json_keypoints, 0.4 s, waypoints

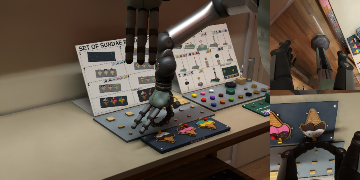R 382 -386 49, 4 4 -100, 76 65 6, 0, tips 0 -10 129, 23 102 129, 0 8 131, -23 102 129. L 449 185 507, 0 0 -100, 0 -100 0, 126, tips 0 76 145, 23 -74 147, 0 -74 147, -23 -74 147. Base. Camera 434 1120 765, 3 -93 -36, -100 -4 4
{"right": {"points": [377.0, -390.6, 169.1, 374.7, -392.5, 48.7, 390.0, -379.6, 49.9], "thumb": [0.0, -10.3, 128.9], "index": [23.0, 102.5, 129.3], "middle": [0.0, 7.5, 130.5], "ring": [-23.0, 102.1, 129.1]}, "left": {"points": [449.1, 185.1, 627.2, 448.9, 112.2, 507.1, 448.7, 258.3, 507.3], "thumb": [0.0, 75.7, 144.9], "index": [23.0, -74.0, 146.6], "middle": [0.0, -74.0, 146.6], "ring": [-23.0, -74.0, 146.6]}, "base": [0.0, 0.0, 0.000]}

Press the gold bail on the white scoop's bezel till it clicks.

{"right": {"points": [376.2, -389.1, 168.0, 374.0, -391.0, 47.6, 389.2, -378.1, 48.8], "thumb": [0.0, -7.4, 128.5], "index": [23.0, 99.4, 132.3], "middle": [0.0, 3.2, 130.2], "ring": [-23.0, 98.4, 132.8]}, "left": {"points": [449.3, 185.4, 627.1, 449.1, 112.4, 507.0, 448.9, 258.5, 507.2]}, "base": [0.1, 0.0, 0.000]}
